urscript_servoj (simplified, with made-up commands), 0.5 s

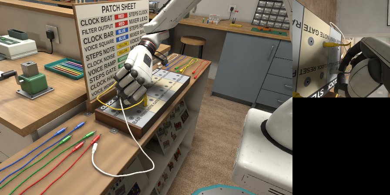R joints 10 29 109 -97 -87 11, 586 120 66, 50 50 -71, -71 71 0, 0, tips 24 55 153, 29 77 156, 9 64 90, -14 60 80, -31 59 72. Torso joints 459. Base. Camera 234 578 421, 40 -76 -51, -87 -50 6
servoj([0.1807, 0.4989, 1.8938, -1.6979, -1.5116, 0.1838])
rq_move(255)
set_thumb([0.024, 0.055, 0.153])
set_index([0.029, 0.077, 0.156])
set_middle([0.009, 0.064, 0.090])
set_ring([-0.014, 0.060, 0.080])
set_little([-0.031, 0.059, 0.072])
set_torso([0.459])
set_base([0.000, 0.000, 0.0000])

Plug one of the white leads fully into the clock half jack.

servoj([0.1835, 0.5030, 1.8949, -1.6974, -1.5104, 0.1707])
rq_move(238)
set_thumb([0.025, 0.044, 0.155])
set_index([0.025, 0.089, 0.157])
set_middle([0.009, 0.062, 0.105])
set_ring([-0.014, 0.057, 0.094])
set_little([-0.031, 0.057, 0.082])
set_base([0.000, 0.000, -0.0002])
